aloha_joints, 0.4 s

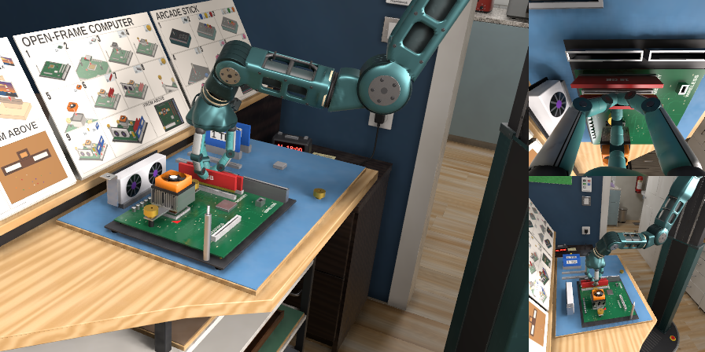R joints 13 16 83 -27 -71 -130, 503 -138 77, 3 5 -100, -51 86 3, 2, tips 0 -6 152, 6 3 151, -13 8 152. Torso joints 825. Base. Camera 478 946 563, -8 -91 -41, -100 5 7
[0.230, 0.275, 1.446, -0.464, -1.232, -2.266, 0.01, 0.000, -0.006, 0.152, 0.006, 0.003, 0.151, -0.013, 0.008, 0.152, 0.825, 0.000, 0.000, 0.000]

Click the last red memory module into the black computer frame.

[0.232, 0.302, 1.403, -0.461, -1.250, -2.268, 0.05, 0.000, 0.011, 0.142, -0.013, -0.008, 0.137, 0.008, -0.005, 0.138, 0.825, 0.000, 0.000, 0.000]
